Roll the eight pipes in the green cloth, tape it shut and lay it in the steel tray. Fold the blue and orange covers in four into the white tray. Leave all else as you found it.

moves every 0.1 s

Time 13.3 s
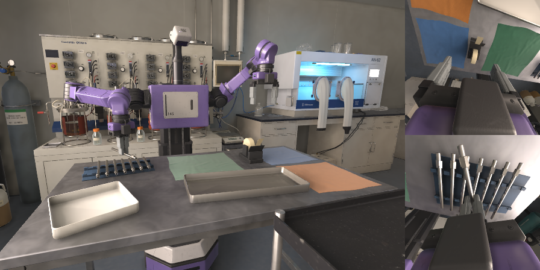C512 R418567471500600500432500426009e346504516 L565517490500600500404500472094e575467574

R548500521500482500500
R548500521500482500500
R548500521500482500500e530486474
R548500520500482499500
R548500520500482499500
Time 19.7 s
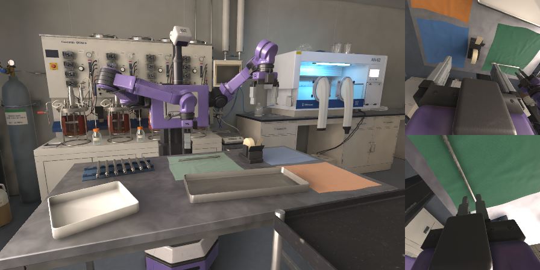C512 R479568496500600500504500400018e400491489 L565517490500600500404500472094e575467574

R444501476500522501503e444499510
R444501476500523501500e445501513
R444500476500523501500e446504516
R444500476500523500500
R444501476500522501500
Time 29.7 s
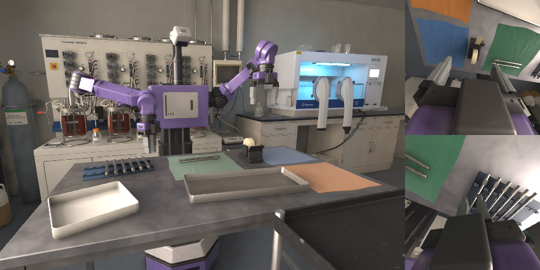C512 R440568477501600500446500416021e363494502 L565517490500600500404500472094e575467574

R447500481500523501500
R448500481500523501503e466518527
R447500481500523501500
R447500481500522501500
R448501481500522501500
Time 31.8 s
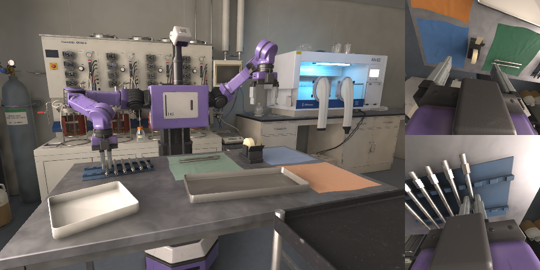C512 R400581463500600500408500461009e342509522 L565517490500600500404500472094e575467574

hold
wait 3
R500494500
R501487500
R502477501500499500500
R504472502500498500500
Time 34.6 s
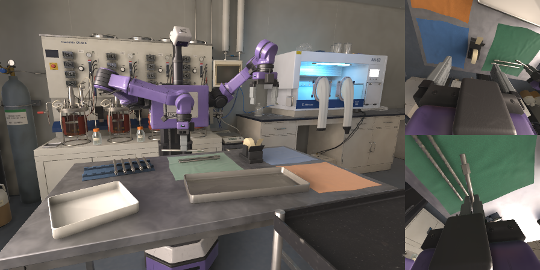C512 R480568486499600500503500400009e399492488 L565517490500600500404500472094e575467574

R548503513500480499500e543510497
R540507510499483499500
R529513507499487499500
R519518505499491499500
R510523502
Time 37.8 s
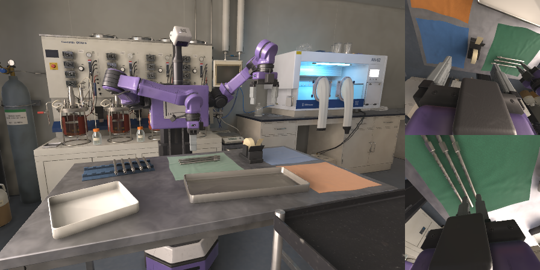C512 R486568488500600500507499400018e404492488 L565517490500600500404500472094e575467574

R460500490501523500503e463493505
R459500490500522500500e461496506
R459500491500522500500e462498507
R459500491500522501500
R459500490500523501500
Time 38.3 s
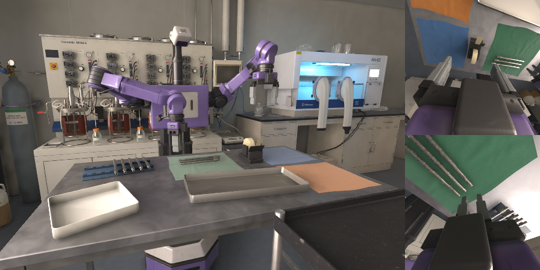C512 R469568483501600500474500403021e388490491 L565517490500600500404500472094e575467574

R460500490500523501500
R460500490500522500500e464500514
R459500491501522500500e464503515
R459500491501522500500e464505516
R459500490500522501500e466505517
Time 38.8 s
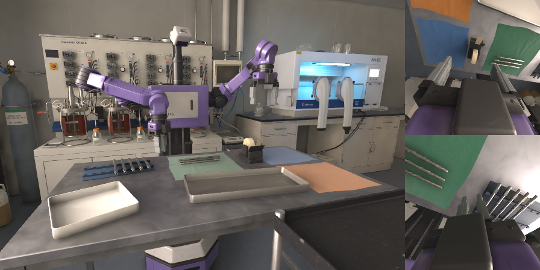C512 R451568479501600500443501418021e372490497 L565517490500600500404500472094e575467574

R460500490500522501503
R460500490500523501500
R460500491500523500500
R461501491500522500500
R463502491500520500500
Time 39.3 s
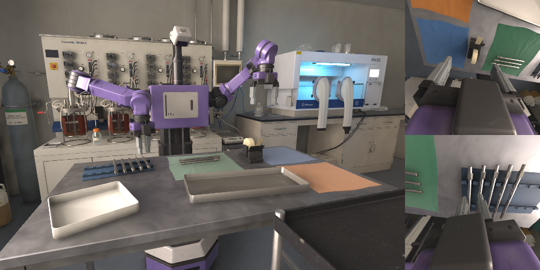C512 R434568475501600500419501441024e358493506 L565517490500600500404500472094e575467574

R468505493500517501500e479514516
R474509494500514501500
R481513496500511501500
R487517497500507501500
R493521498
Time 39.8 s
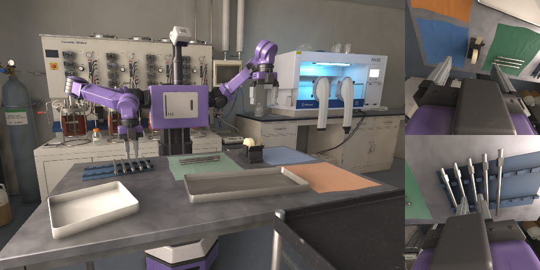C512 R423573473500600500409500459024e351498512 L565517490500600500404500472094e575468574

R497523499500501500500
R500520500
R500516500
hold
R500504500
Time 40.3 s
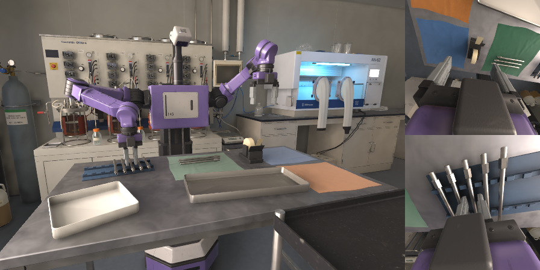C512 R422580473500600500408500460024e351500510 L565517490500600500404500472094e575467574

hold
hold
R500500500500500500476
hold
hold
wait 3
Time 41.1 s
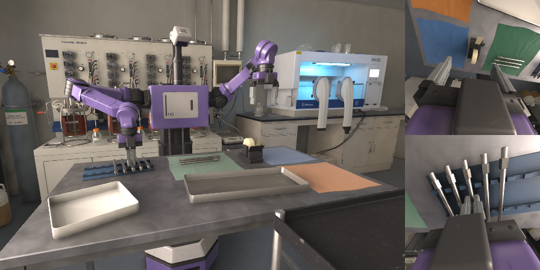C512 R422581473500600500408500460009e351500510 L565517490500600500404500472094e575467574

R500494500
R500487500
R501478500
R503473501500499500500
R508473503500496500500
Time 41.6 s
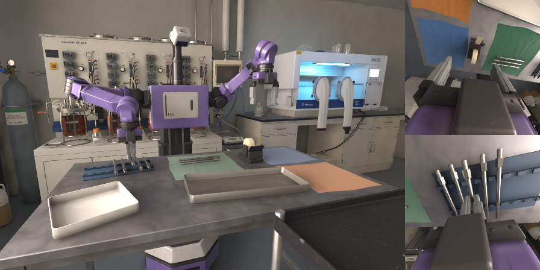C512 R423573473500600500409500459009e351499512 L565517490500600500404500472094e575467574

R514477506500492500500e507491496
R522485509500487500500e513490490
R529492511500483500500e519489485
R535497513500480500500e524488481
R538499514500478500500e527489480
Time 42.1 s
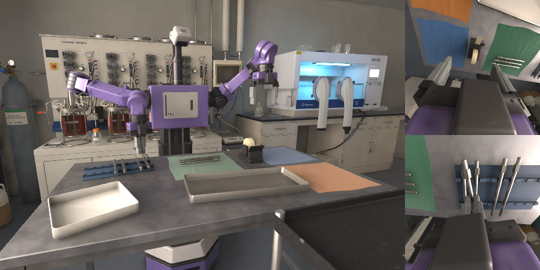C512 R434568477500600500420500440009e357494507 L565517490500600500404500472094e575467574

R539499515500477500500e529490480
R538500515500477500500e530491481
R538500515501478499500e531492482
R538500514501478499500e532495482
R538500514500478499500e534497483
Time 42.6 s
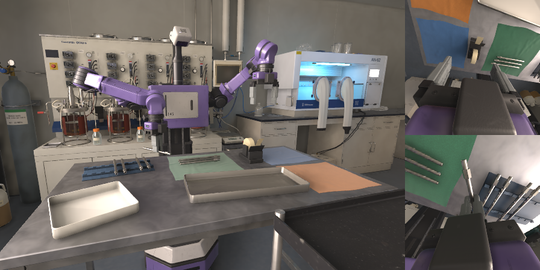C512 R450568483500600500444500417009e370490499 L565517490500600500404500472094e575467574

R538500514500477500500e534497484
R538500514500477500500e535499485
R538500515500477500500
R538499515500478499500
R538499515500478499500
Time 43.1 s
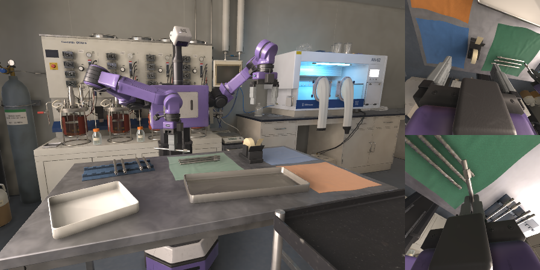C512 R467568489499600500475500403009e385489492 L565517490500600500404500472094e575467574

R538499514500478499500e536504491
R538500514500478499500e536506492
R539500514500477499500e536507493
R538500514500478500500e538506495
R536501514500479500500e536508496
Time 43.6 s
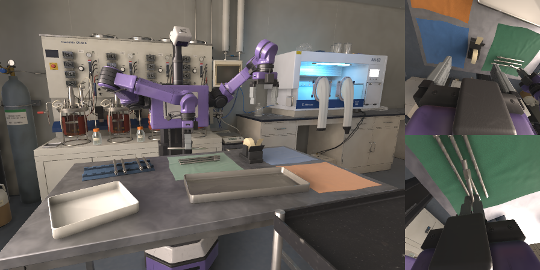C512 R483568495499600500508500400009e401490489 L565517490500600500404500472094e575467574

R533503513500481499500
R526509511500484499500
R519514507500488499500
R510520504
R505522501
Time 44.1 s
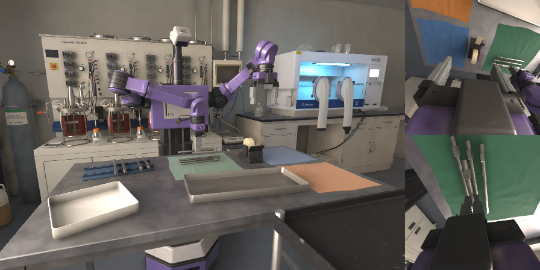C512 R493574498500600500527500404009e412495488 L565517490500600500404500472094e575467574

R501522501
R500518500e502513497
R500513500e501509498
R499508500e500508498
R500504500e501501500
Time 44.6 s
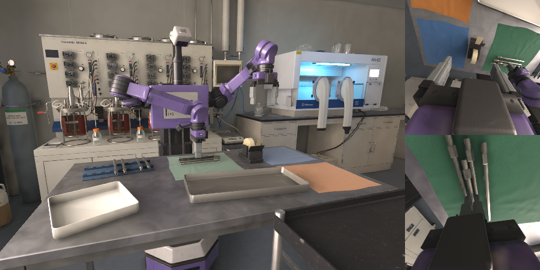C512 R493580498500600500527500404009e414499487 L565517490500600500404500472094e575467574

Re501501500
hold
hold
hold
R499500500500500500510
R499500500500500500509
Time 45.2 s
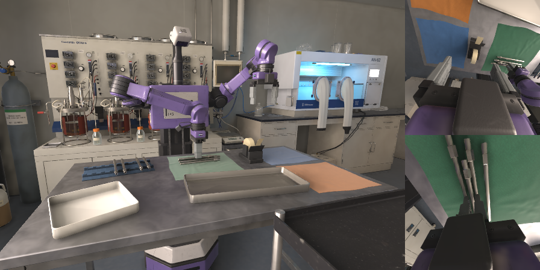C512 R493580498500600500527500404019e414499487 L565517490500600500404500472094e575468574

hold
hold
hold
hold
R500494500
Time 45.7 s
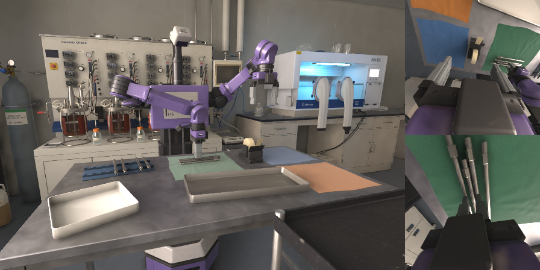C512 R493580498500600500527500404018e414499487 L565517490500600500404500472094e575467574

R500487500
R499477500
R498472500500501500500
R493473498500505500500e490485503
R488478496500509500500e484488502
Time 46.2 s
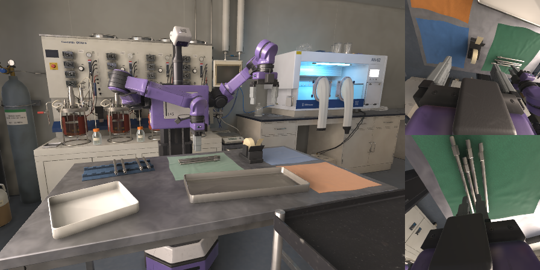C512 R492571498500600500525500403018e412494488 L565517490500600500404500472094e575467574

R480487493500515500500
R475493490500519500500
R470498490500522501500
R469499489500523501503
R468500489500523501500e470494504
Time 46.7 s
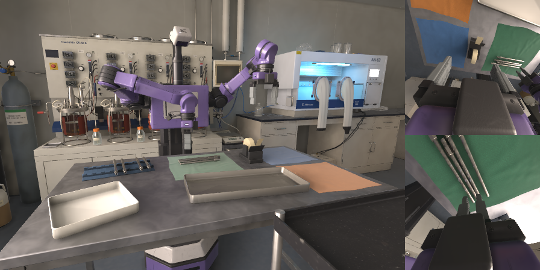C512 R480568494500600500495500400021e401489489 L565517490500600500404500472094e575467574

R469500489500523500500
R469500489500523500500
R469500489500523500500
R469500489500523500500
R468500489500523500500e470498509
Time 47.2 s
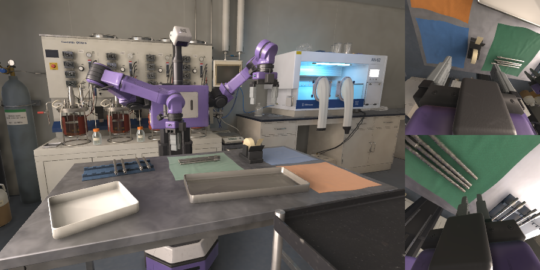C512 R467568489500600500462500408021e388487492 L565517490500600500404500472094e575467574

R469499489500523500500e471500509
R468500489500523501500e471501510
R469500489500523501500
R469500489500523501503
R469499489500523500500
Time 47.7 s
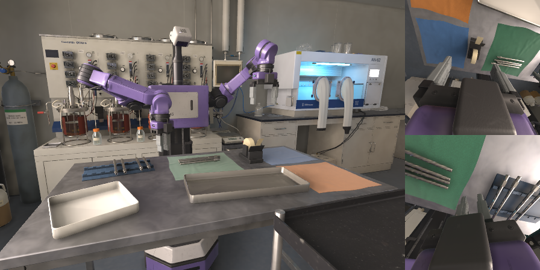C512 R453568485500600500433500426024e376487497 L565517490500600500404500472094e575468574

R469500489500523500500
R469501489500523500500e474505513
R470502490500522501500
R474504491500519501500
R479508492500516501500
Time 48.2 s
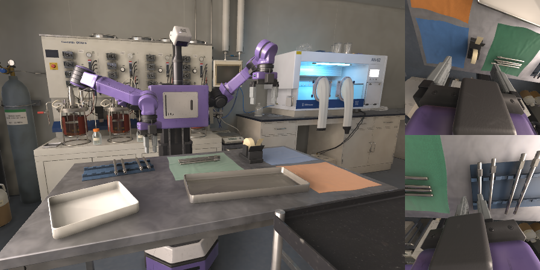C512 R441569480500600500413500451024e365488503 L565517490500600500404500472094e575467574

R485513494500512500500
R489517496500508500500
R494521498
R497523499
R499521500e503509494
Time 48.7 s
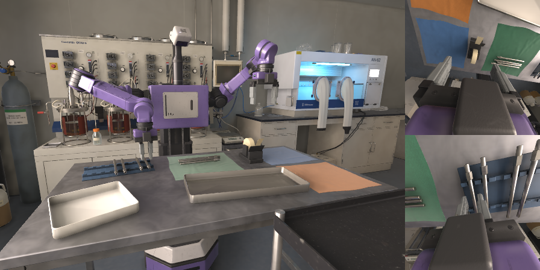C512 R437577479500600500408500460024e363491503 L565517490500600500404500472094e575467574

R500516500e503509495
R500510500
hold
hold
hold
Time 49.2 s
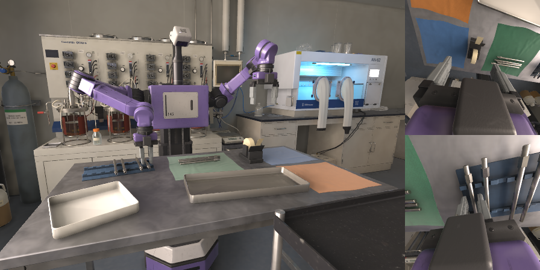C512 R437581479500600500408500460024e363493502 L565517490500600500404500472094e575467574

R500499500500500500476
hold
hold
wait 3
R500494501
R500488501
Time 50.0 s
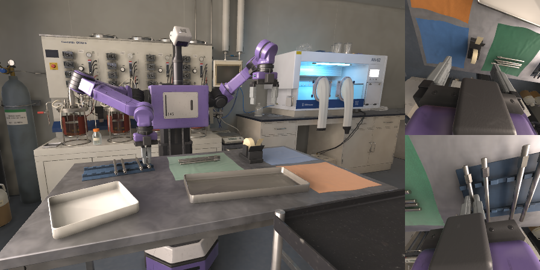C512 R437580479500600500408500460009e363493502 L565517490500600500404500472094e575467574

R501478501
R502473501500499500500
R506473501500496500500
R511478503500492500500
R518486504500487500500e513494493
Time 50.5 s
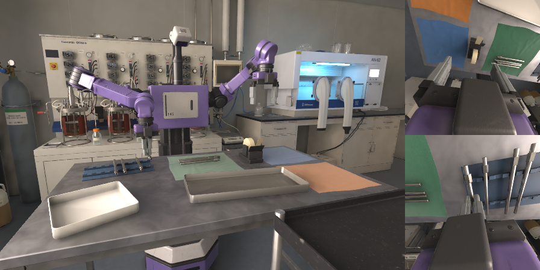C512 R439570479500600500410500456009e363489504 L565517490500600500404500472094e575467574

R524492506500483500500e518496489
R528497507500479500500
R530499507500478500500
R530500507500477500500
R530500508500478500500
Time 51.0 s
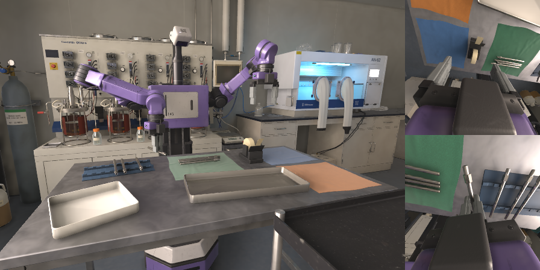C512 R450568482499600500427499432009e372487499 L565517490500600500404500472094e575467574

R530500508500478500500e525502487
R531500508500478499500
R530500507500477499500
R530500507500477499500
R530500507500478500500
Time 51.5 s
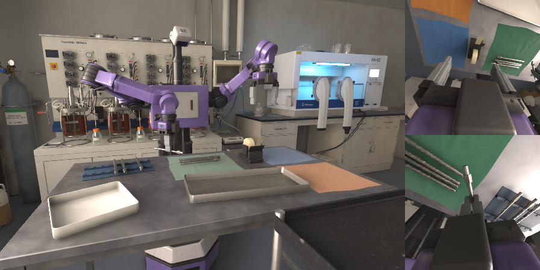C512 R463569485500600500453500412009e384487493 L565517490500600500404500472094e575467574

R531499508500478500500
R530499508500478500500e527507491
R530499507500477499500
R530500507500477499500
R530500507500478499500
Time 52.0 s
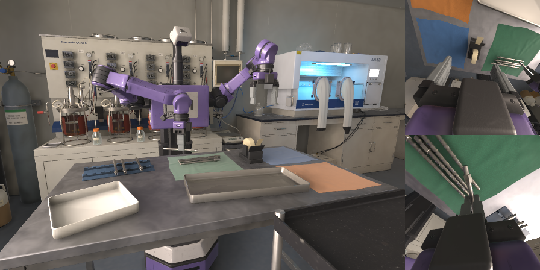C512 R475568488500600500482500402009e396490490 L565517490500600500404500472094e575467574

R530500508500478500500
R530500508500478500500
R529501507500479500500e527509497
R526503506500481499500e523512497
R520509505500485500500e519514497
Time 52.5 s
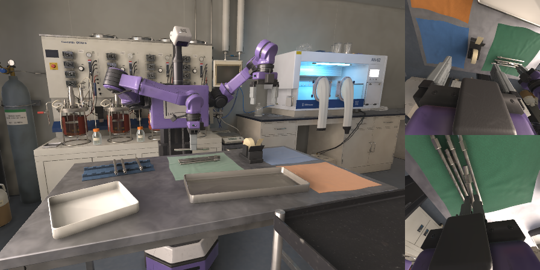C512 R489569491499600500517500402009e408493488 L565517490500600500404500472094e575467574

R515514504500489499500
R508520502500493500500
R504522501
R500522500
R500518500
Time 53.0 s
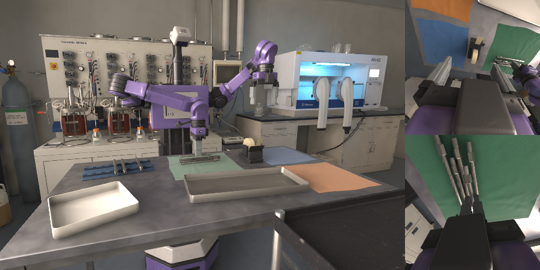C512 R493577492499600500528500404009e413498487 L565517490500600500404500472094e575468574

R500513500
R500508500
hold
R499502500
hold
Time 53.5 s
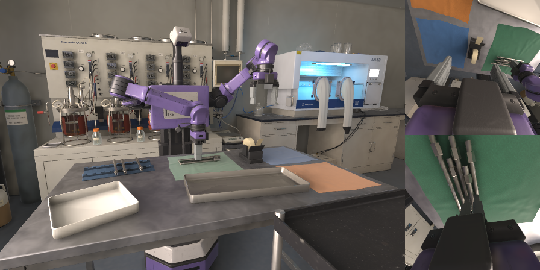C512 R493580492500600500528500404009e413500487 L565517490500600500404500472094e575468574

hold
R500499500
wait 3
R500499500
hold
hold
R500500500500500500510
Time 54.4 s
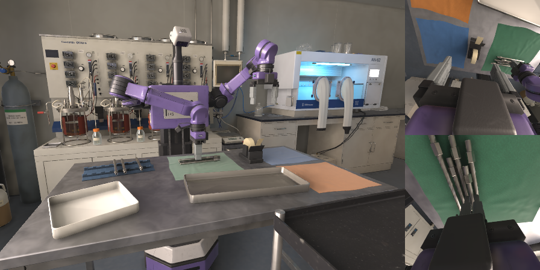C512 R493580492500600500528500404009e413500487 L565517490500600500404500472094e575468574

R500500500500500500509
hold
hold
hold
hold
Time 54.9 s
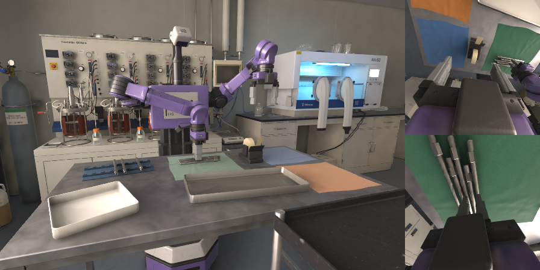C512 R493580492500600500528500404018e413500487 L565517490500600500404500472094e575468574

hold
hold
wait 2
R500495501e499499500
R499488501e496497500
R499479500
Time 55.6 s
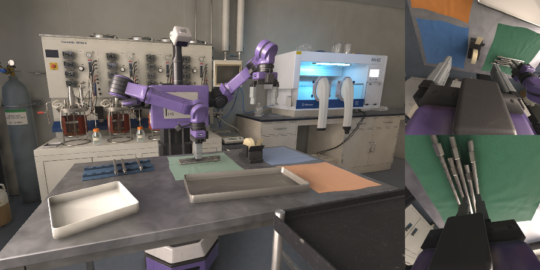C512 R493578492500600500528500404018e413499487 L565517490500600500404500472094e575467574

R497474499500502500500
R492474498500504500500
R484478496500508500500
R473486492500512500500e472489502
R465492489500517500500e465492502
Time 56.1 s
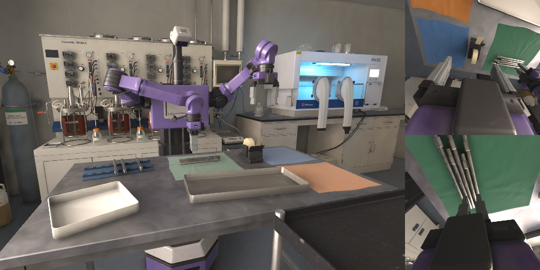C512 R487569490500600500518500402018e407493488 L565517490500600500404500472094e575467574

R459497487500520500500e460495503
R456499487500521500503e458494506
R455500487500522500500e457495508
R455500487500522500500e458496510
R455500487500522501500e459498511
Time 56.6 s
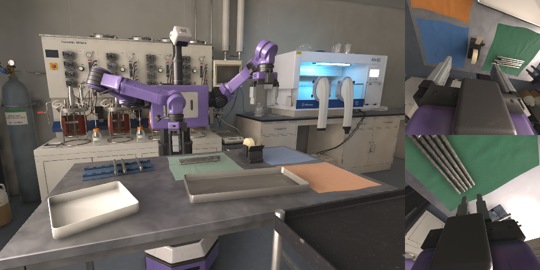C512 R470568485501600500489500401021e389491491 L565517490500600500404500472094e575467574

R455500486500522501500e459500513
R455500486500522501500
R455500486500522500500
R455500487500522500500
R455500487500522500500e462507520
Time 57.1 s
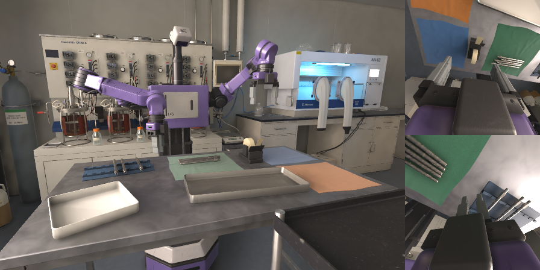C512 R448569479501600499454500411021e371491498 L565517490500600500404500472094e575467574

R455500487500522501500e462510521
R455500487501521501500
R455500486500521501500
R455500486500522500503
R455500486500522500500
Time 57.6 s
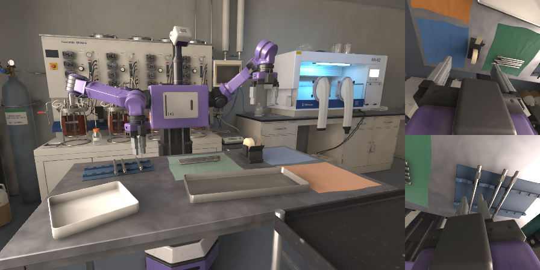C512 R429569473501600499428500430024e355496508 L565517490500600500404500472094e575467574

R455500486500522500500
R457501487500521501500
R460503488500519501500
R466506490500516501500
R472509492500513501500
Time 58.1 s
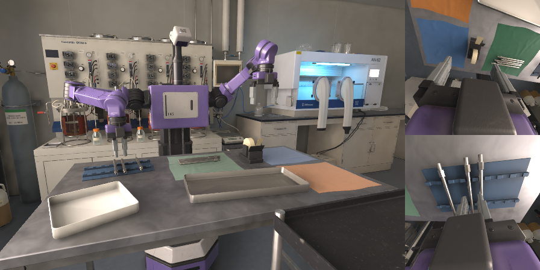C512 R412570468501600500412500453024e345503518 L565517490500600500404500472094e575467574

R480513494500510501500
R487517495500507500500
R494521497
R498522499
R500519500
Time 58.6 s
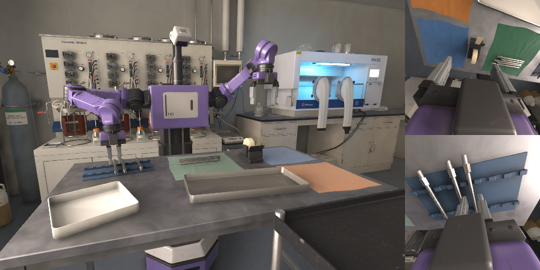C512 R407577467501600500408501461024e343506520 L565517490500600500404500472094e575467574

R500515501
R500509500
hold
hold
hold
R500499500500500500476
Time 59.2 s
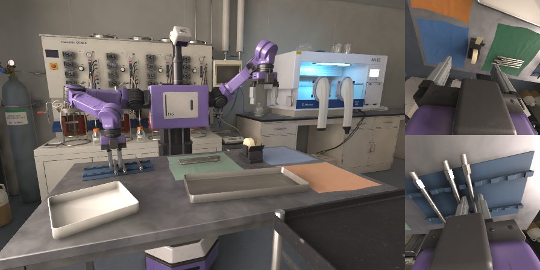C512 R407581467501600500408500461024e344507519 L565517490500600500404500472094e575467574

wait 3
R500500500
hold
hold
R500494500
R500487500e499501502
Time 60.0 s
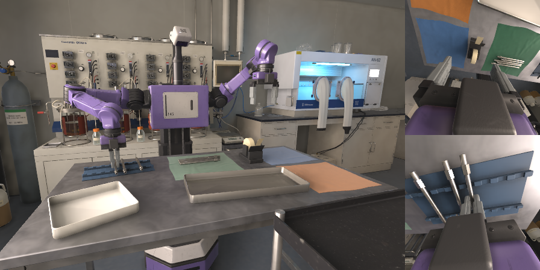C512 R407580467501600500408500461009e344507519 L565517490500600500404500472094e575467574

R501478500e498501503
R503473501500499500500
R509473503500496500500
R516477506500492501500
R527484509500487501500
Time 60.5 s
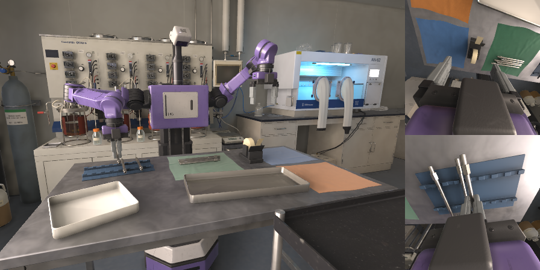C512 R411570468500600499410500455009e344505519 L565517490500600500404500472094e575467574

R535491512500483501500
R542496513500480500500
R546499515500478499500
R547500515500478499500e529484474
R547500515500478499500e531486474
